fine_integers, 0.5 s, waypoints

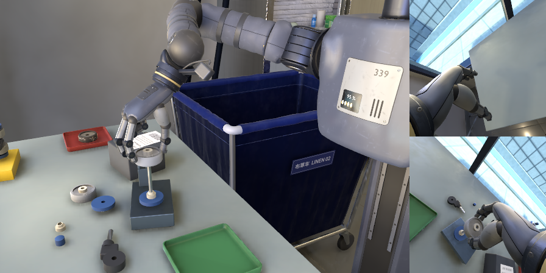R 525 -192 156, 0 0 -100, 100 1 0, 52, tips 15 13 125, 24 80 125, 6 80 125, -10 43 56, -22 42 51. L 466 362 229, 0 0 -100, -100 0 0, 96, tips 15 12 123, 21 -106 124, 4 -106 125, -13 -107 122, -28 -104 102. Base. Camera 764 430 465, -48 -79 -39, -85 52 -1
52526,-19177,15624,22048,22378,-38,5243,1520,1275,12459,2414,8015,12520,596,8020,12527,-1046,4340,5566,-2205,4160,5099,46613,36245,22912,22220,-22207,-6,9600,1504,1198,12309,2111,-10566,12424,402,-10620,12530,-1256,-10690,12154,-2816,-10437,10222,0,0,0

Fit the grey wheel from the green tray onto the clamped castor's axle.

52553,-19155,8289,22222,22195,-127,3813,1638,2793,12313,2263,7191,12442,650,7297,12326,-1069,4374,5542,-2129,4060,5182,46586,36293,22972,22222,-22204,-5,9600,1503,1198,12309,2111,-10566,12423,402,-10620,12530,-1256,-10690,12154,-2816,-10437,10222,-25,2,0
